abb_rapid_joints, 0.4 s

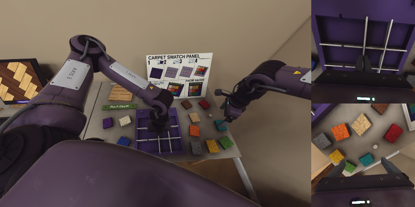R joints 115 37 -127 100 -66 16 -118, 501 -202 943, 0 0 -100, 100 -4 0, 110. L joints 95 28 -117 125 -68 -10 29, 321 90 856, 0 0 -100, 43 -90 0, 3. Torso joints 735. Base. Head 22 55. Camera 124 27 1435, 54 22 -82, 37 -93 0
T_ROB_R: MoveAbsJ [115.4,36.7,-126.8,99.8,-65.7,16.0,-117.8], vmax, fine, tool0;
T_ROB_R: g_MoveTo 110.0;
T_ROB_L: MoveAbsJ [95.3,28.1,-116.6,124.6,-67.6,-9.7,28.8], vmax, fine, tool0;
T_ROB_L: g_MoveTo 3.3;
Set_torso [734.9];
Set_base [0.0,0.0,0.0];
Set_head [21.8,54.5];

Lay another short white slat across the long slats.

T_ROB_R: MoveAbsJ [115.4,36.8,-126.8,99.8,-65.7,16.0,-117.7], vmax, fine, tool0;
T_ROB_L: MoveAbsJ [94.8,27.9,-116.7,123.8,-67.4,-9.5,28.6], vmax, fine, tool0;
T_ROB_L: g_MoveTo 0.2;
Set_base [0.1,-0.1,0.0];
